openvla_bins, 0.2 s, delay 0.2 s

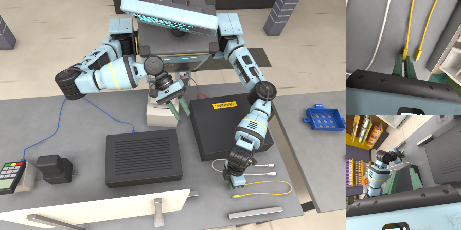R 36 -4 852, 50 83 26, -84 37 40, 34. L 254 313 986, 1 76 65, 15 65 -75, 8. Base. Camera 1012, 5 -52 -85

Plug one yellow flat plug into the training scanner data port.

143 161 141 128 128 128 78 122 115 115 134 92 121 0 128 128 128
